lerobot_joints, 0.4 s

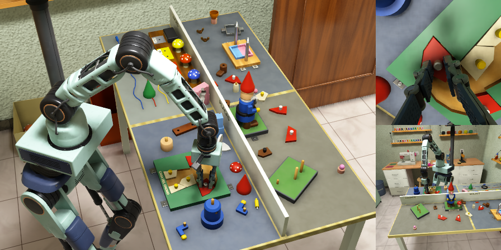R joints -4 42 12 109 -16 30 -74, 481 108 41, -1 0 -100, -98 -18 1, 21. Torso joints 390. Base. Camera 868 -995 1441, -27 67 -69, 93 36 -2
{"j1.pos": -3.9, "j2.pos": 42.4, "j3.pos": 11.7, "j4.pos": 109.2, "j5.pos": -15.6, "j6.pos": 30.4, "j7.pos": -74.2, "grip.pos": 15, "t1.pos": 390.5, "forward.pos": 0.0, "left.pos": 0.0, "turn_left.pos": 0.0}

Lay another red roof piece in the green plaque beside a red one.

{"j1.pos": -3.6, "j2.pos": 41.1, "j3.pos": 12.2, "j4.pos": 109.4, "j5.pos": -15.3, "j6.pos": 31.5, "j7.pos": -74.4, "grip.pos": 15, "t1.pos": 390.6, "forward.pos": 0.0, "left.pos": 0.0, "turn_left.pos": 0.0}
